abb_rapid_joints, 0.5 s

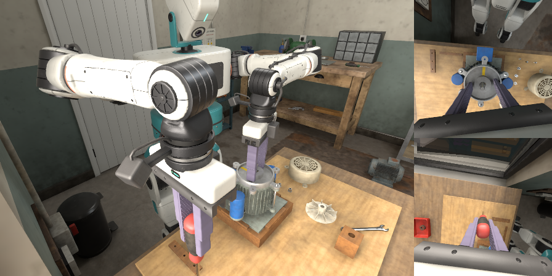R joints 117 33 -117 59 -65 92 101, 581 -302 260, 0 0 -100, -98 -17 0, 28. L joints 101 12 -93 89 101 -89 101, 437 -5 183, 0 0 -100, -40 92 0, 62. Torso joints 388. Base. Camera 806 -425 597, -72 49 -49, 57 82 -2
T_ROB_R: MoveAbsJ [116.9,32.8,-116.5,58.9,-65.2,92.5,101.4], vmax, fine, tool0;
T_ROB_R: g_MoveTo 28.5;
T_ROB_L: MoveAbsJ [101.2,11.6,-93.1,89.4,100.8,-89.2,100.8], vmax, fine, tool0;
T_ROB_L: g_MoveTo 61.7;
Set_torso [388.4];
Set_base [0.0,0.0,0.0];

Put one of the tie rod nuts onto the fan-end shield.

T_ROB_R: MoveAbsJ [117.0,32.8,-116.5,58.9,-65.2,92.6,101.4], vmax, fine, tool0;
T_ROB_R: g_MoveTo 0.3;
T_ROB_L: MoveAbsJ [106.8,13.7,-90.5,89.9,106.2,-93.3,103.1], vmax, fine, tool0;
T_ROB_L: g_MoveTo 21.7;
Set_base [0.0,-0.1,0.0];
